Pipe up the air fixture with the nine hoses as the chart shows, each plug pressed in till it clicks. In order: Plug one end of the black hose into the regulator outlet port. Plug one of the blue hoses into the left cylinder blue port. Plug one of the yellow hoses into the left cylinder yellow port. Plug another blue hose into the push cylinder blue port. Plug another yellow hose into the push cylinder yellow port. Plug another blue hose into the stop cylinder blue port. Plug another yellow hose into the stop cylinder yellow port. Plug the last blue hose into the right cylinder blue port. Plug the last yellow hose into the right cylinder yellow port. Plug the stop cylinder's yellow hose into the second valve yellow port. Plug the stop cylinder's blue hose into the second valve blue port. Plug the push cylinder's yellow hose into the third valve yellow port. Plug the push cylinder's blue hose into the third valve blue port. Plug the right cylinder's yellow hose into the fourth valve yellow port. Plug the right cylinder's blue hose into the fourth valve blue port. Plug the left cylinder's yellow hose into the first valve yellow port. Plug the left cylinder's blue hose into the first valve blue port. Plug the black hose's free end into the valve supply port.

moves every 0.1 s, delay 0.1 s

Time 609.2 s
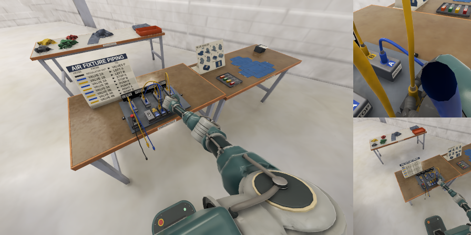C551 R484659423461578548574495567002t518534606i518558609m507544566r490541559l480536557e529604315 E477550

hold
hold
R500504497
R500505497
hold
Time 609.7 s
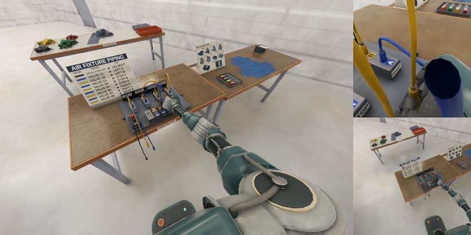C551 R484660423461578548574495567002t519533606i518558609m507544566r490541559l480536557e529604315 E477550

R500505497
hold
hold
R500505497
R500506497
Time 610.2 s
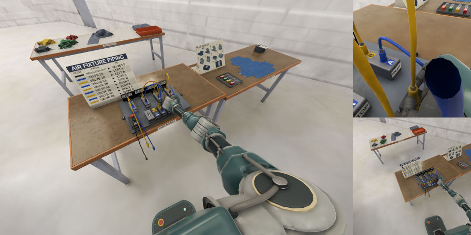C551 R484660423461578548574495568002t519533606i518558609m507544566r490541559l480536557e529604315 E477550

R500508497500500499500
R500511496501500498500
R500513496500500498500
R500515496
R501515496l500499501
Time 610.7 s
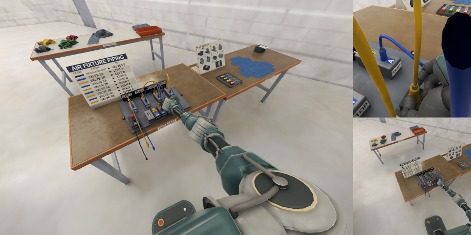C551 R484661424462579549573493568001t520534605i519557607m507544566r490541559l480536557e527603316 E477550

R501517496l499499502
R501518495
R501519495l499500502
R502520496l500501502
R502521495l500502501
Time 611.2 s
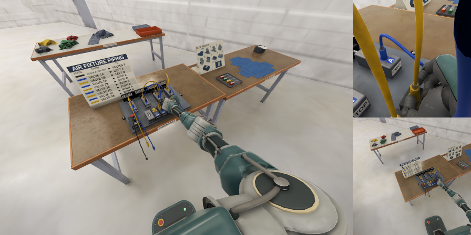C550 R483662425463579549573493568001t520535604i519557607m507544566r490541559l479535558e525603317 E477550

hold
hold
hold
hold
R502511496t497498502i500497499m500500505r500499504l500502502
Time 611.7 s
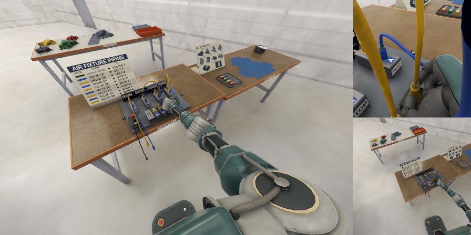C550 R484662425463579549573492568000t520535604i519557607m507544566r490541559l479536557e524602317 E477550

R502503497t496491503i498512501l499503502
R501501497t496489502i498515501
R501500496t496489501i498515500m500500502r500500502l500502502
R500494496501500503500t496491501i499509499m500500504r500500502l500502502
R500489497500500505500t497493502r500500502l500500501
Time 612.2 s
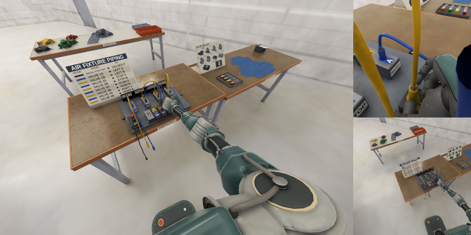C551 R484661423462579548573494568018t517525606i517573607m507544572r490540563l479540559e527603315 E477550

R501485499500500506500t499497500i500501500r500500502
R502485499499500506500t501502500i500498501
R502490499t502504500i500495501
R500496498500500501500t502505500i501494501
hold
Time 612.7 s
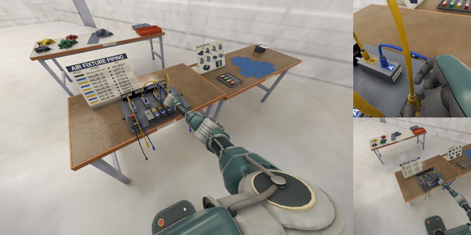C551 R485656423456577547574501568019t516523607i517572608m507544575r490540566l478539560e533604314 E477550

hold
hold
hold
R500498499i500499499
R501498499
